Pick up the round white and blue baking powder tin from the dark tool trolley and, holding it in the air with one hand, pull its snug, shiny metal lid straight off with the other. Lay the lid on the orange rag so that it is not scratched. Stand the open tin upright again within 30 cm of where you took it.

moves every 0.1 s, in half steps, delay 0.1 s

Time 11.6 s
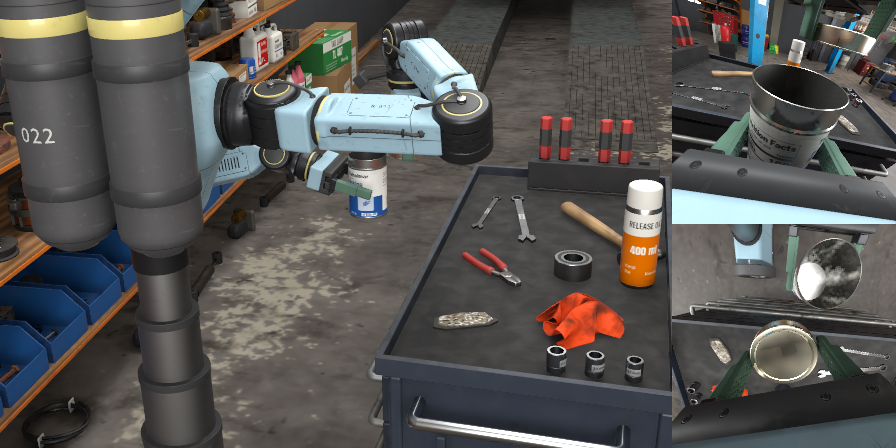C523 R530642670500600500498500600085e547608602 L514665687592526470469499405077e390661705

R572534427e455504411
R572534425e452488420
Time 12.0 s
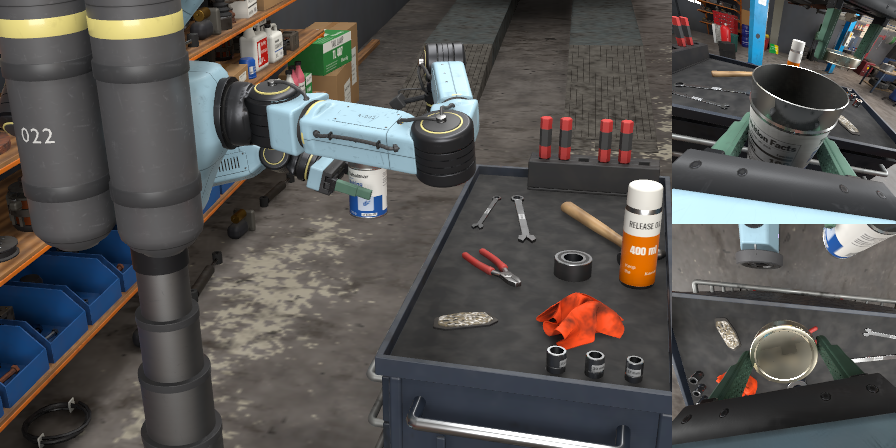C523 R546649653500600500498500600085e537610582 L514665687592526470469499405077e390661705

R572536429e463506456
R572536427e466506462
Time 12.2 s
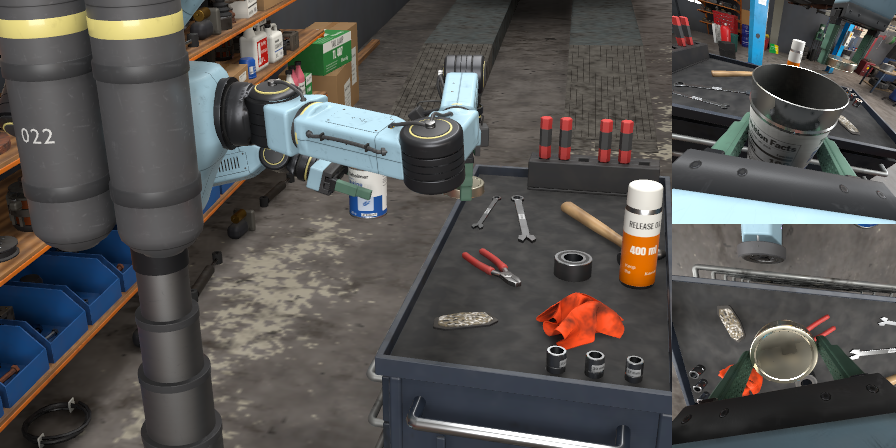C523 R554653645500600500498500600085e532611576 L514665687592526470469499405077e390661705

R572536427e473504471
R572536427e480508482
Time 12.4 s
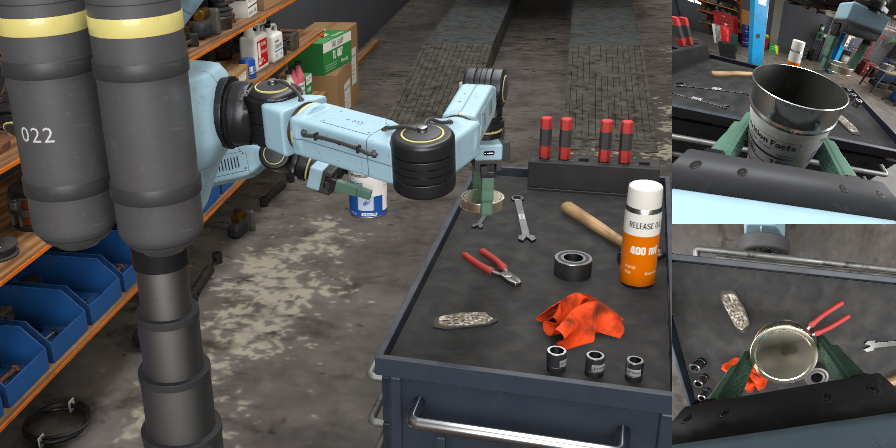C523 R563657637500600500498500600085e528611572 L514665687592526470469499405077e390661705

R572536427
R572536429
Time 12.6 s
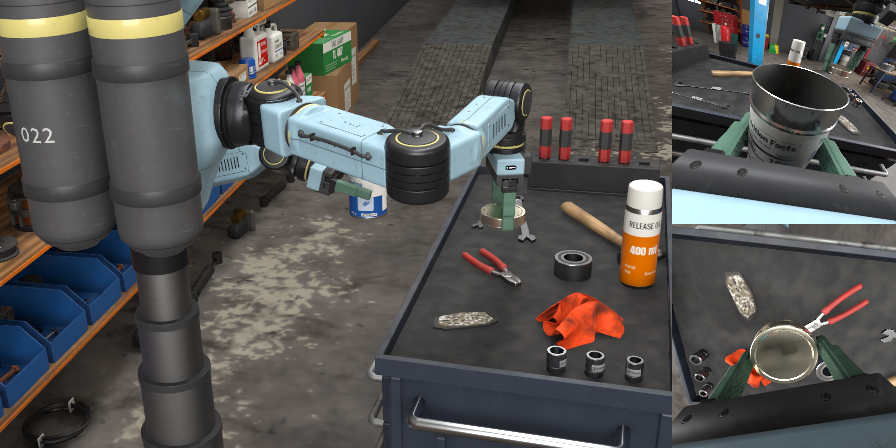C523 R571661629500600500498500600085e526612570 L515665687592525470469499405077e390661705

R572536427e498506498
R572536429e506508505
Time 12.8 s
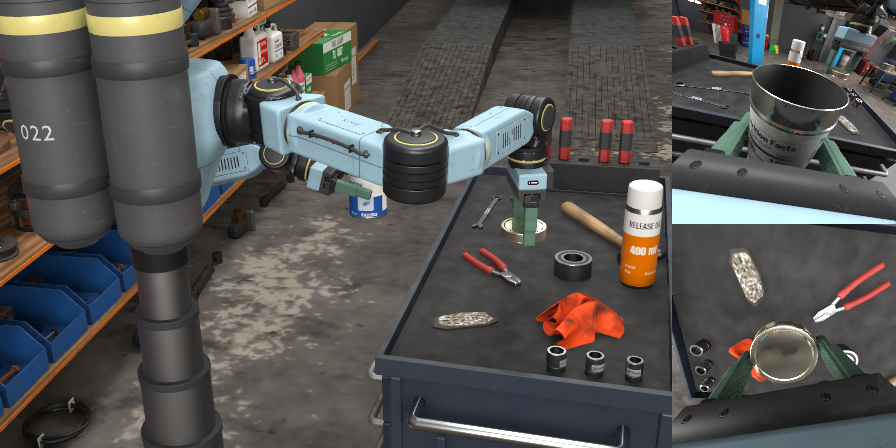C523 R579665621500600500498500600085e525612569 L514665687592526470469499405077e390660705

R572540431e515510514
R567548435e518510518
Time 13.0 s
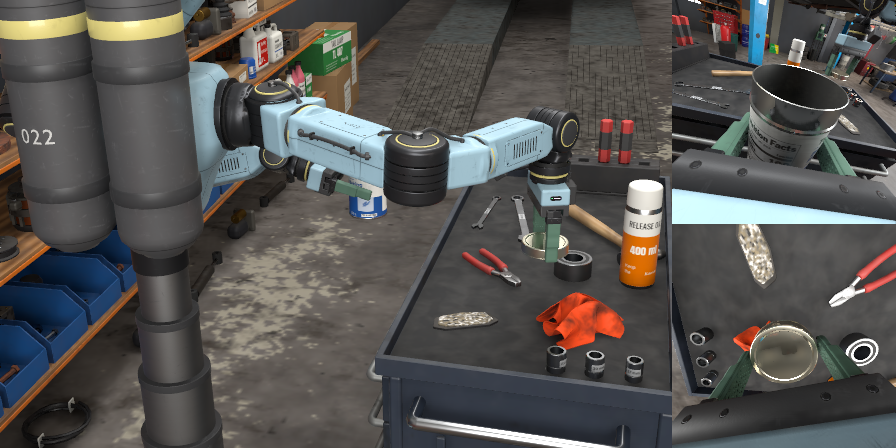C523 R587670613500600500499500600085e525613569 L514665687592526470469499405077e390662705

R556566448e522518522
R542578462
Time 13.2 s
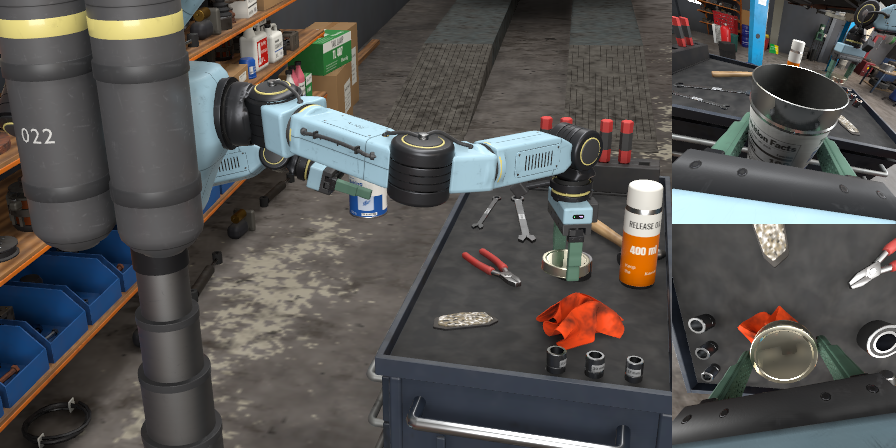C523 R594676606500600500499500600085e527614571 L514665687592526470469499405077e390661705

R524574481
R509560495
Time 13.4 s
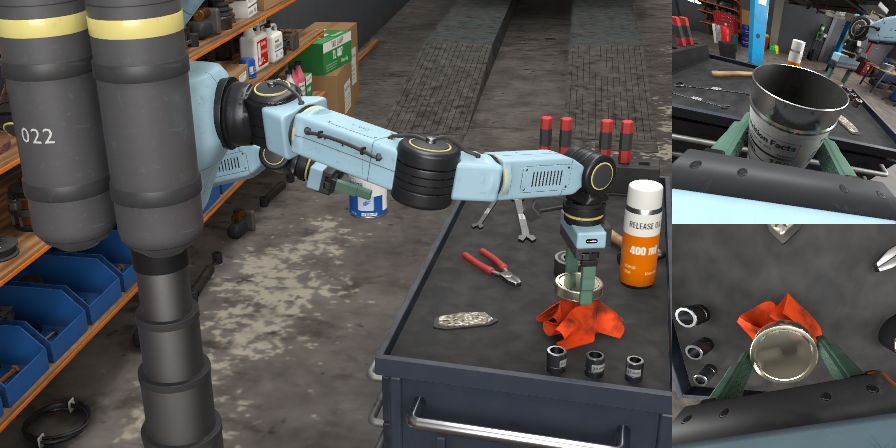C523 R598685602500600500499500600085e529616573 L515665687592526470469499405077e390661705

R502544502500498500500
R502532502
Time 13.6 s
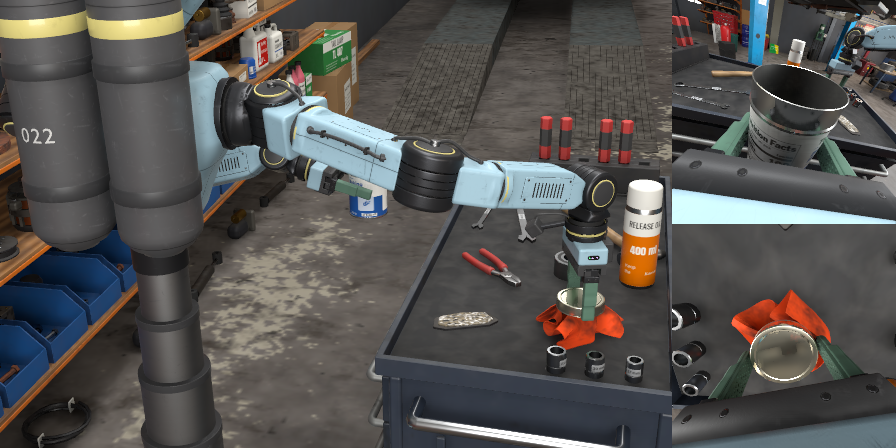C523 R599691601500600500498500600085e530618575 L514665687592526470469499405077e390661705

R502526502
R500522502e500516504
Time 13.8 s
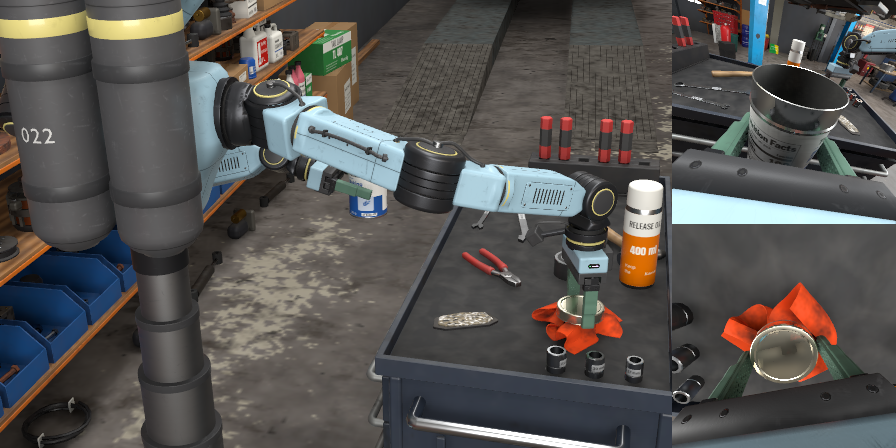C523 R599694601500600500498500600085e531619576 L514665687592526470469499405077e390661705

Re500512502
R500504500
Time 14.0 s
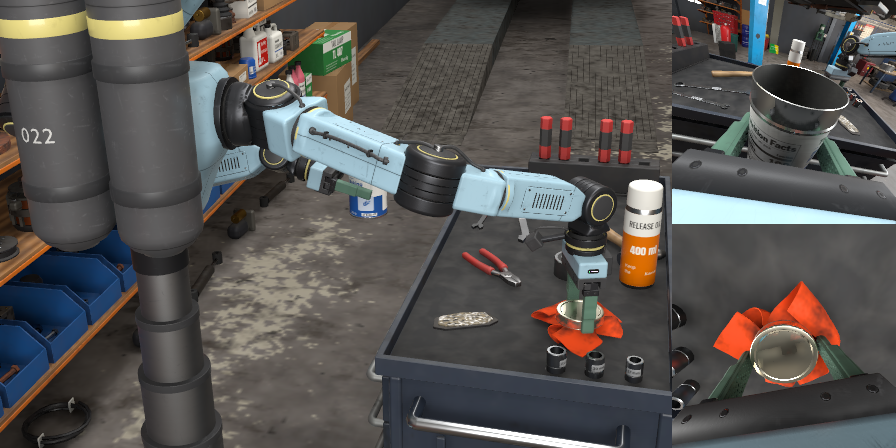C523 R599696602500600500498500600085e531621576 L514665687592526470469499405077e390661705

hold
hold
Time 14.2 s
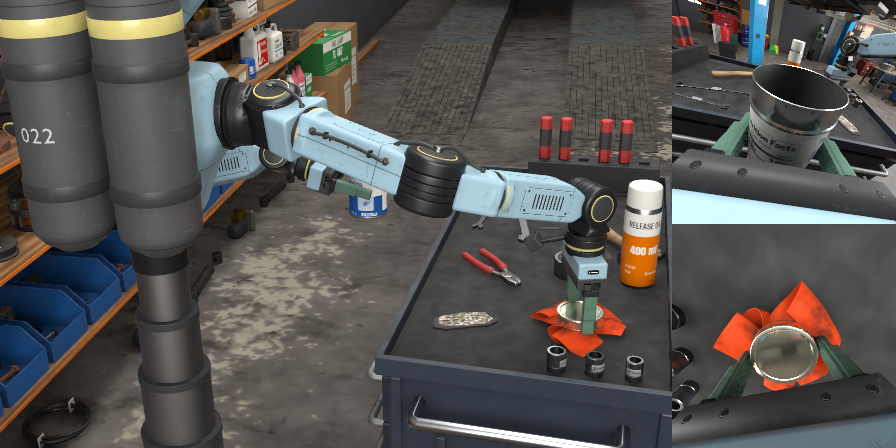C523 R599696602500600500498500600085e531621576 L514665687592526470469499405077e390661705

hold
hold
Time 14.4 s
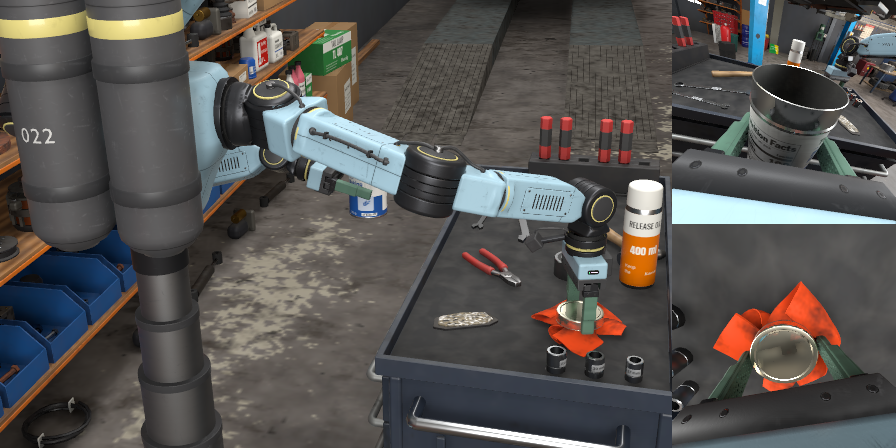C523 R599696602500600500498500600085e531621576 L514665687592526470469499405077e390661705

hold
R498502500500500500526
hold
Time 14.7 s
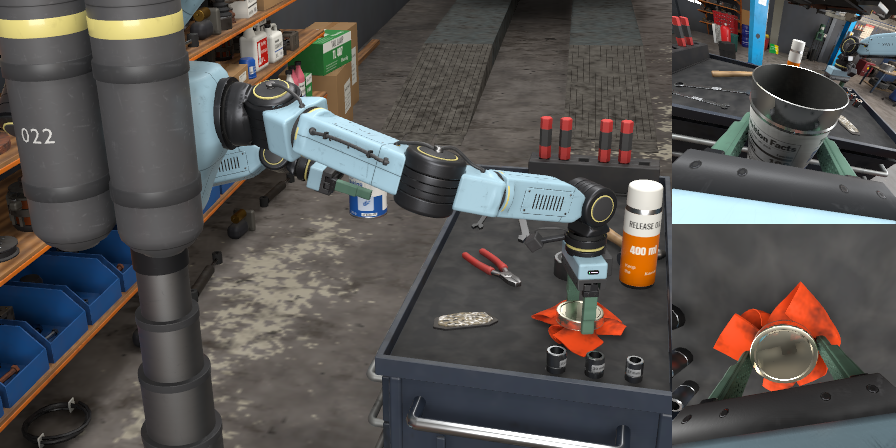C523 R599696602500600500498500600086e531621577 L514665687592526470469499405077e390661705

hold
hold
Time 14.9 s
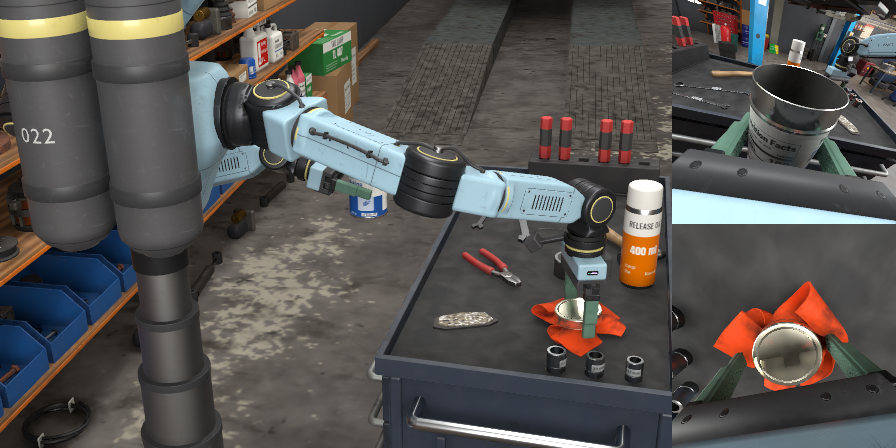C523 R599697602500600500498500600110e531621576 L514665687592526470469499405077e390661705

R500496500
R502480500
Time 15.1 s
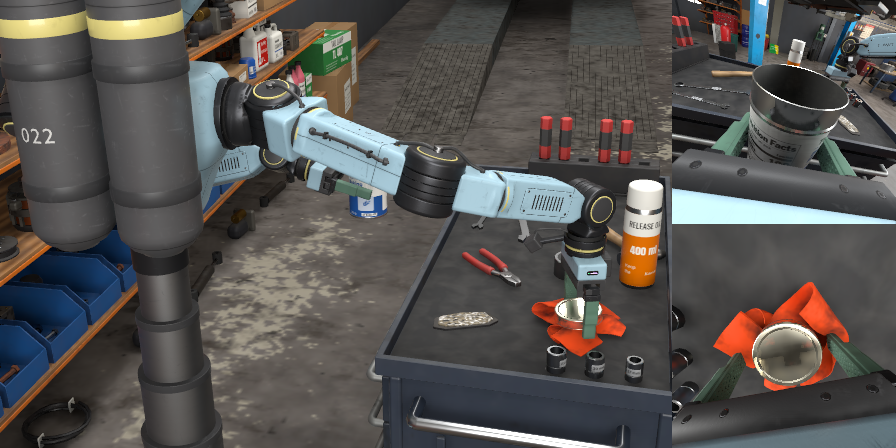C523 R599697602500600500498500600110e531621576 L514665687592526470469499405077e390661705

R500460500
R493434505
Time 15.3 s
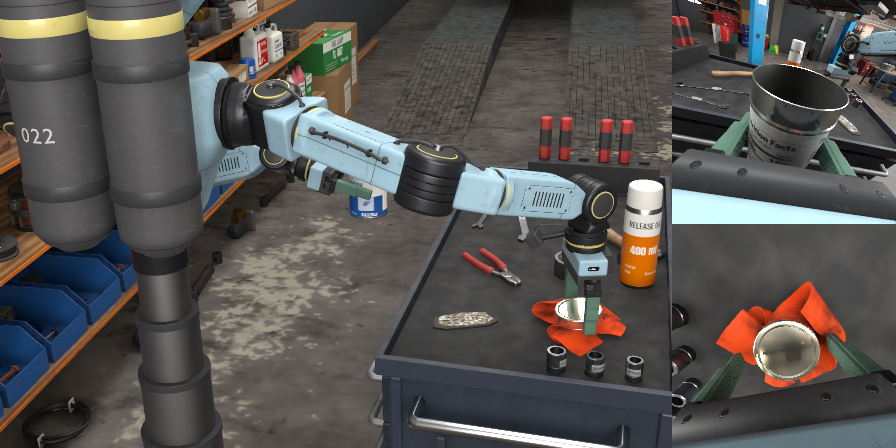C523 R599694602500600500498500600110e531620576 L515665687592526470469499405077e390661705

R484414514e488472481
R466416533e482482478
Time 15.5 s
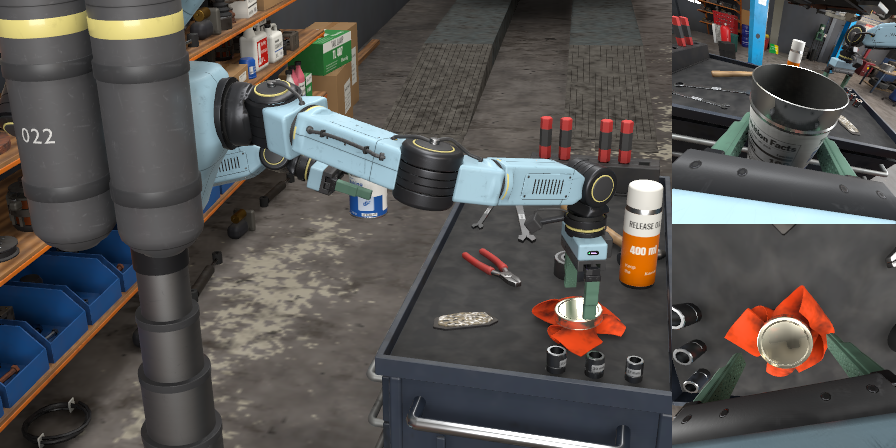C523 R598685603500600500498500600110e530617574 L515665687592526470469499405077e390661705

R450428551
R439442564500502500500
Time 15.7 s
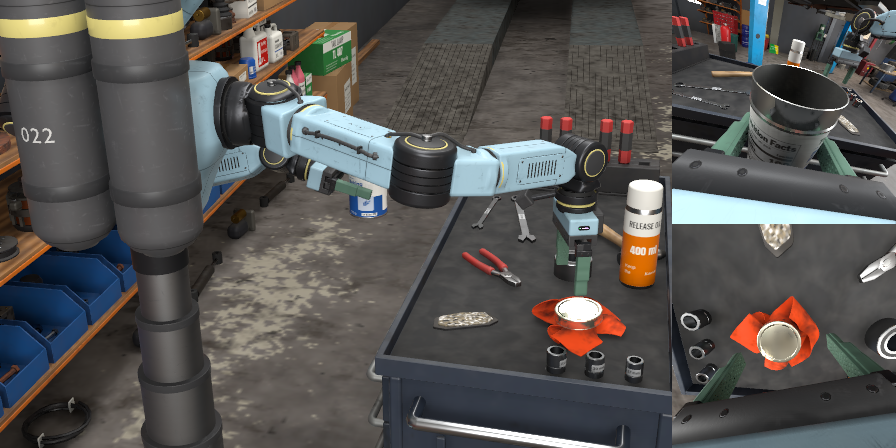C523 R594676607500600500498500600110e528615572 L514665687592526470469499405077e390661705

R430454571e487492487
R428458573e491496491
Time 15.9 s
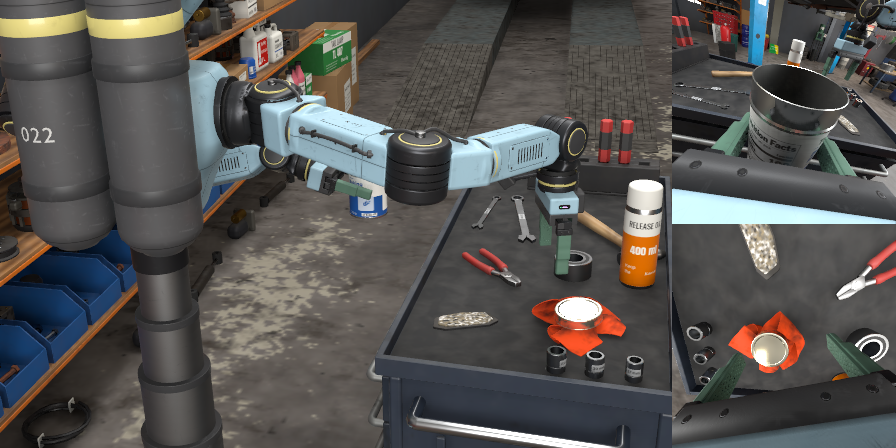C523 R586670614501600500498500600110e526613570 L515665687592526470469499405077e390661705

R428458573e498494498
R428460573e506496505
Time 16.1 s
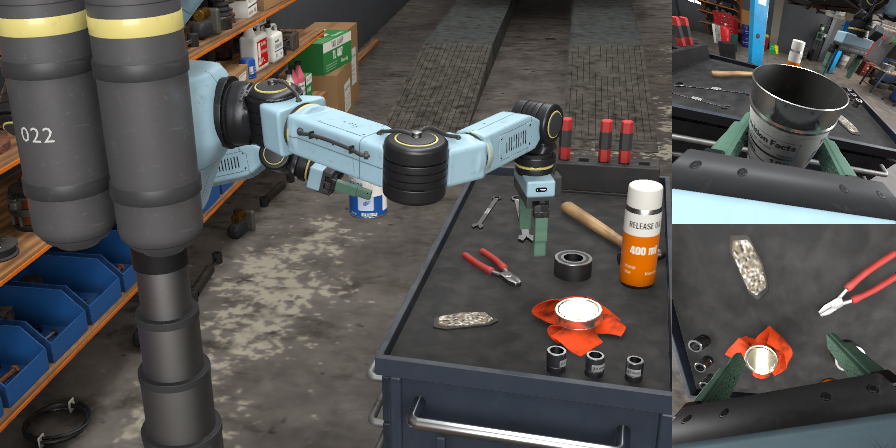C523 R578666622501600500498500600110e525612569 L514665687592526470469499405077e390661705

R428460573e513496511
R428458575e518496516
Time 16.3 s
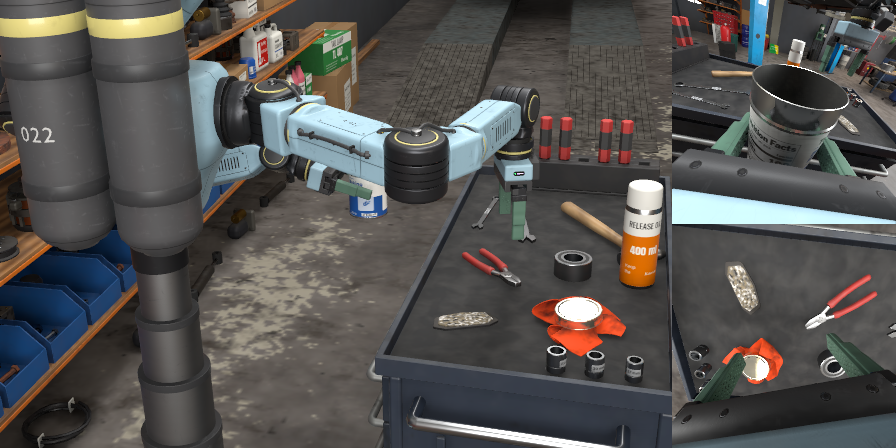C523 R570661630501600500499500600110e525612569 L514665687592526470469499405077e390661705

R428458575e525494525
R428458573e529482529
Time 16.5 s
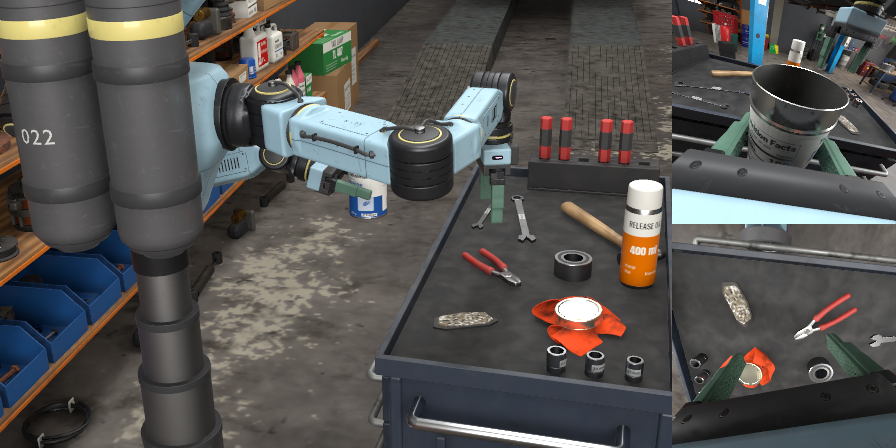C523 R562656638501600500498500600110e527611571 L514665687592526470469499405077e390662705

R428458573e536474538
R428460575
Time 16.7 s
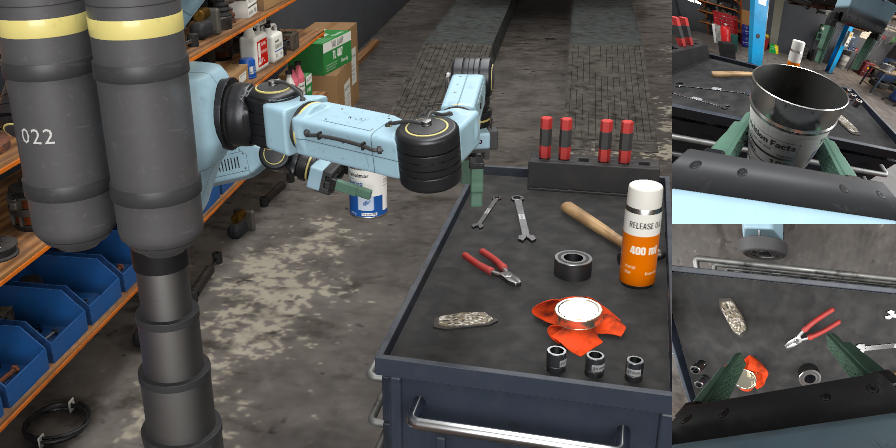C523 R554652646501600500499500600110e531609574 L515665687592526470469499405077e390661706

R428460575
R430458573
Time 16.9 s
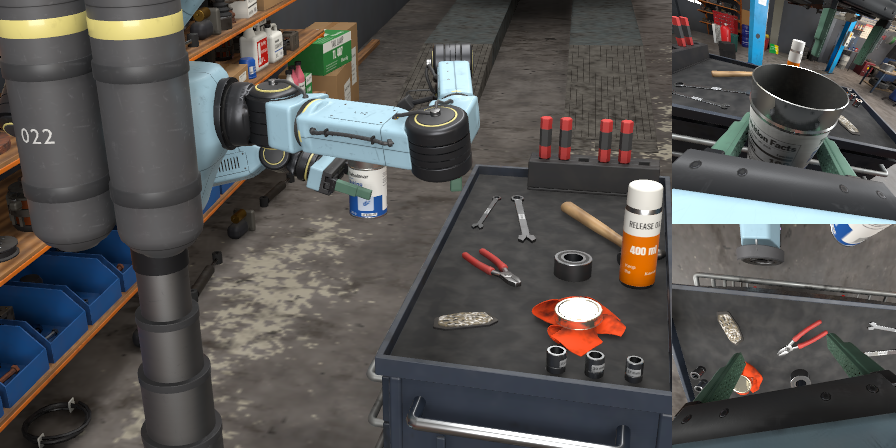C523 R546647654500600500498500600110e535607579 L514665687592526470469499405077e390661705

R428460573
R426466574
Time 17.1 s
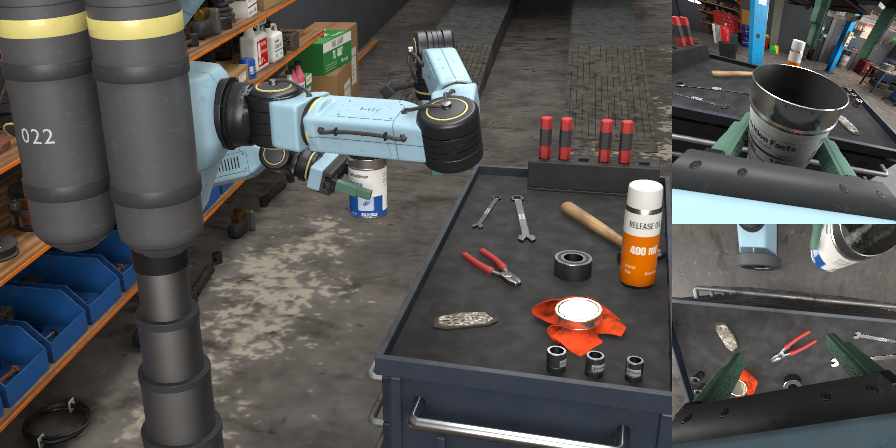C523 R538642662500600500499500600110e540606587 L515665687592526470469499405077e390661705

R425474576
R425484576
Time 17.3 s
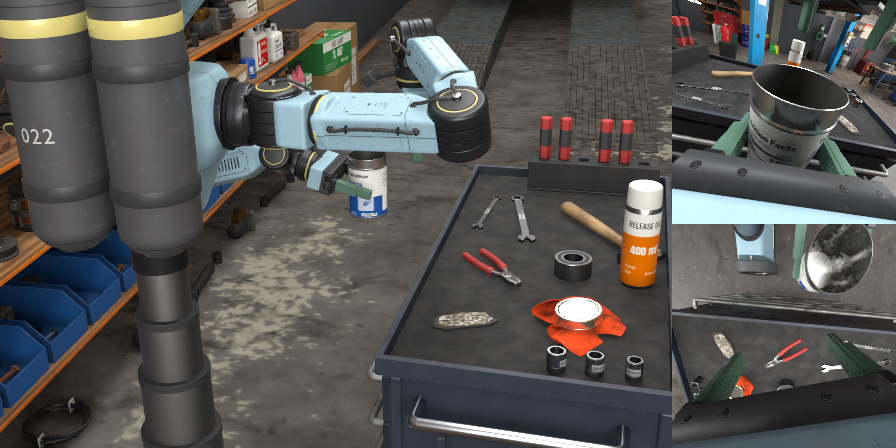C523 R530639670500600500498500600110e545605597 L514665687592526470469499405077e390661705

R423494576
R426508574
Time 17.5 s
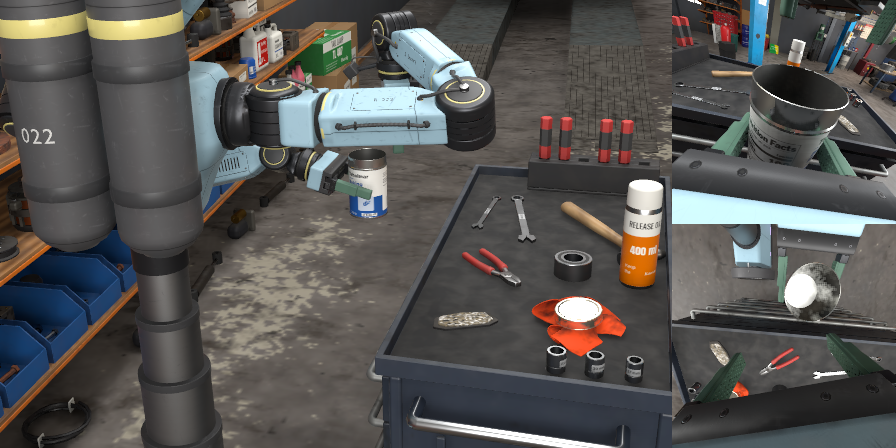C523 R521637679500600500498500600110e549605610 L515665687592526470469499405077e390661705

R432526569e506498597
R459554542e501504550
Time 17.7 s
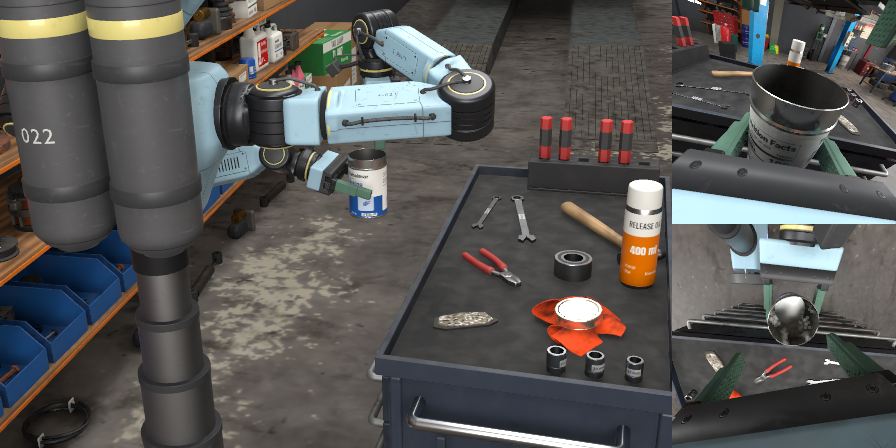C523 R513639687500600499498501600110e551605623 L514665687592526470469499405077e390661705

R486574515e499512508
R498566500e501514490
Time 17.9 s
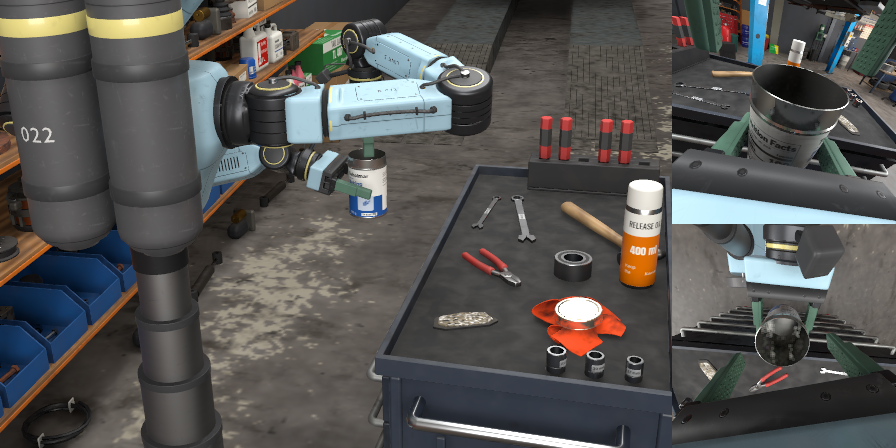C523 R509646691500600499498501600110e551605630 L514665687592526470469499405077e390661705

R500542498502500500500e501508492
R500520500e501504494
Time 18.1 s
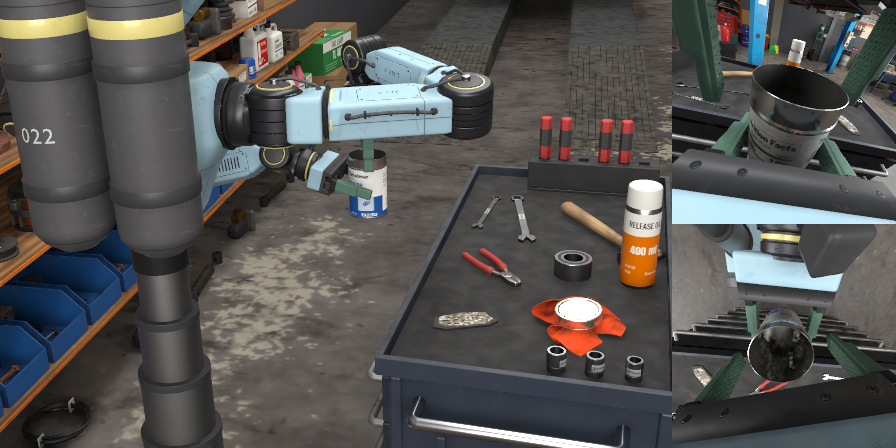C523 R509653691499600500498500600110e551607629 L515665687592526470469499405077e390661705

R500506500e500500498
hold
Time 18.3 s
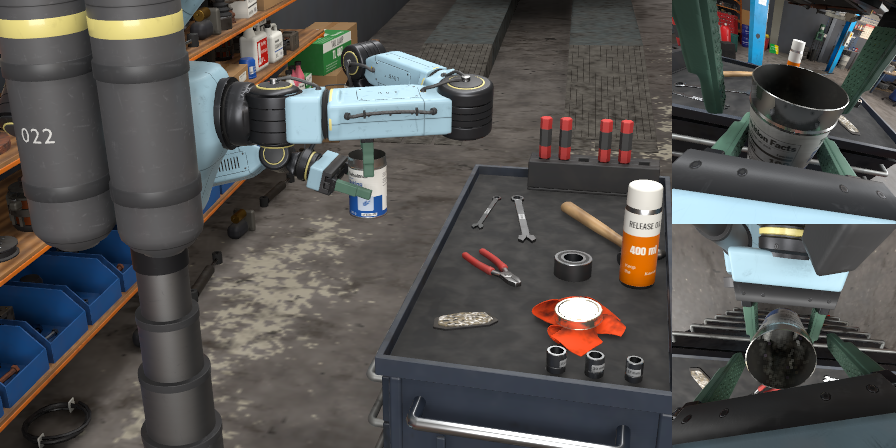C523 R509654691500600500498500600110e551607629 L514665687592526470469499405077e390661705

hold
R500500500500500500460
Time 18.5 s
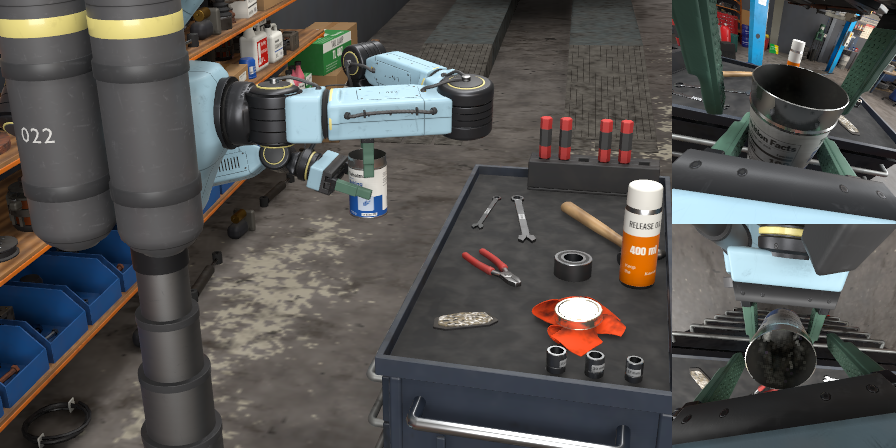C523 R509654691500600500498500600110e551607629 L515665687592526470469499405077e390661705

R500500500500500500460
R500500500500500500460
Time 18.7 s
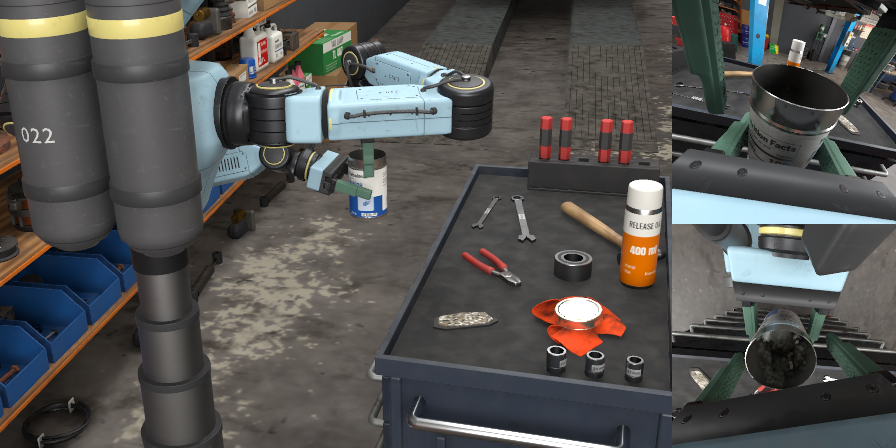C523 R509654691500600500498500600101e551607628 L514665687592526470469499405077e390661705

R500500500500500500460
R500498502500500500460
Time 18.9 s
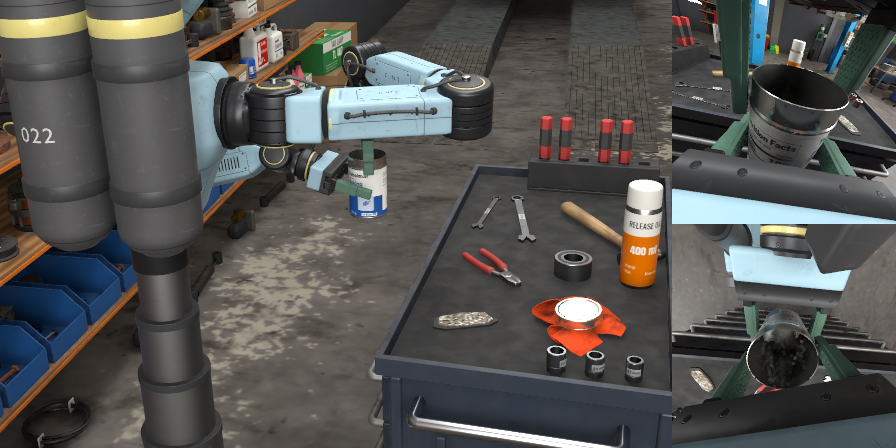C523 R509654690500600500499500600078e551607628 L514665688592526471470499405077e390661705

R500498502500500500490
R500498502502500500490
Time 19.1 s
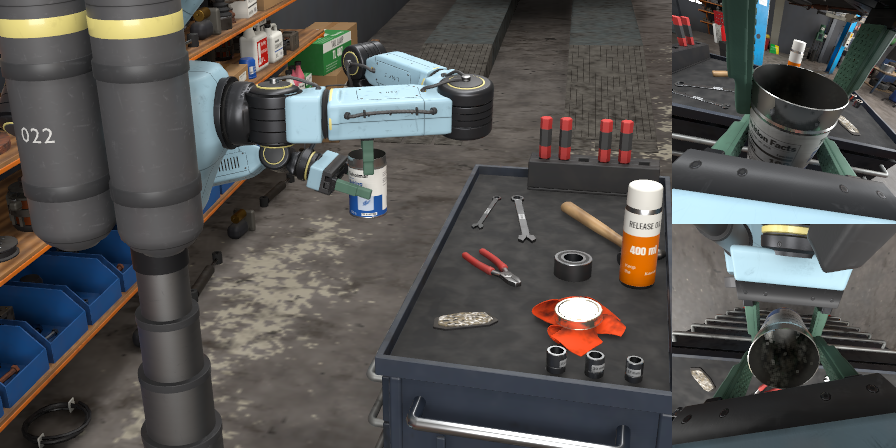C523 R509654690500600499498501600078e551607628 L514665688592525470470499405077e390661705

R500500502502500500490
hold
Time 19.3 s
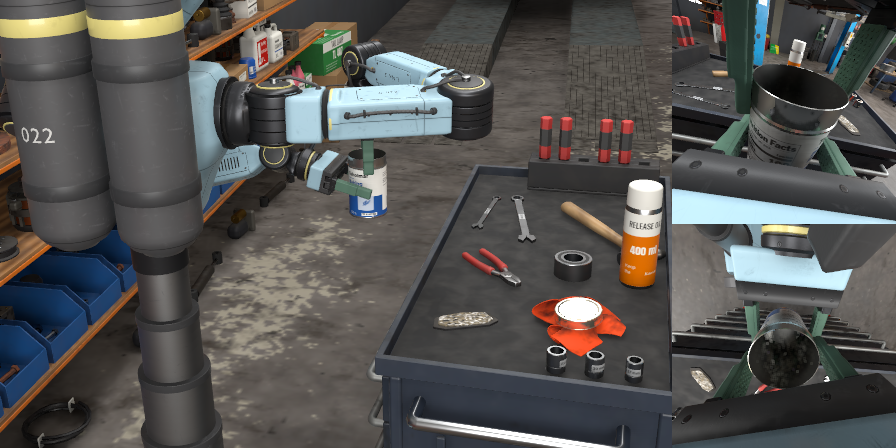C523 R509654690500600500499500600078e551607628 L514665688592526470470499405077e390661705

hold
hold
hold
L500500500500500500500
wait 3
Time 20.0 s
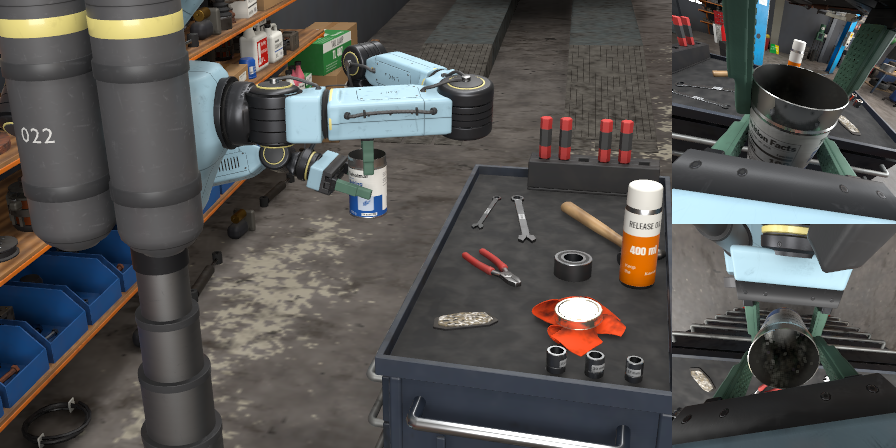C523 R509654691500600500499500600078e551607628 L514665688592526471470499405077e390661705

L500500500
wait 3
R500498500 L500500500500500500533
hold
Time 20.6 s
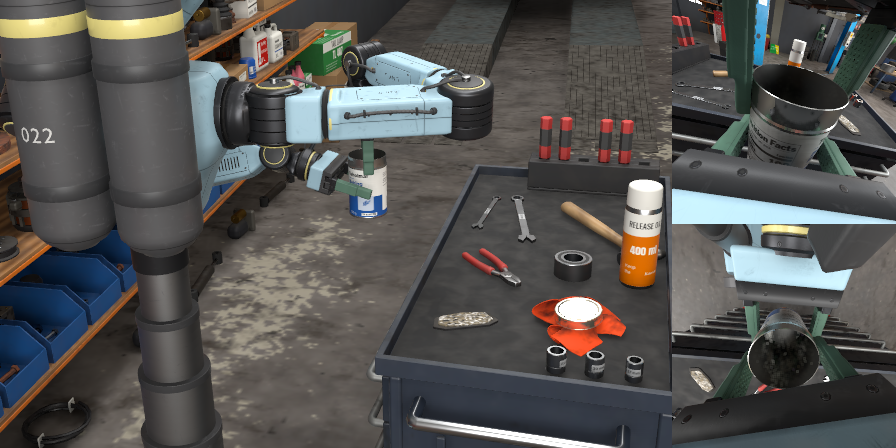C523 R509654691500600500499500600078e551607628 L514665688592526471470499405077e390661706

hold
hold
